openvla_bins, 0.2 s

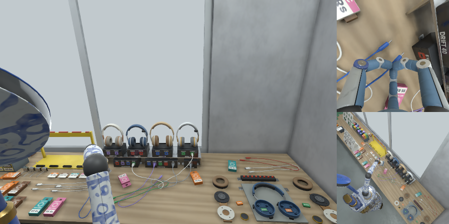R -416 389 1175, 6 69 72, 87 -39 31, 2, tips 0 -10 132, 6 3 129, -8 6 133. Base. Camera 784, -4 -94 -33

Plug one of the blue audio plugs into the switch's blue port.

131 121 123 128 128 128 0 128 129 127 127 127 127 129 127 126 128 128 128
